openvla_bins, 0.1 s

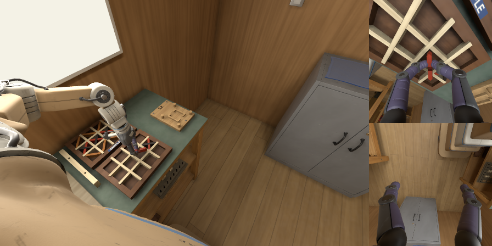R 450 275 222, 0 66 75, -85 -39 34, 126, tips 0 -74 146, 0 74 147. L -217 119 740, 14 67 73, -19 -71 68, 3, tips 0 8 145, 0 -11 146. Base. Head 31 49. Camera 692, 0 -66 -75

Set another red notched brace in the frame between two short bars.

128 128 128 128 128 128 255 128 128 128 128 128 128 128 128 129 127 127 129 0 128 128 128 128 128 128 128 128 128 128 128
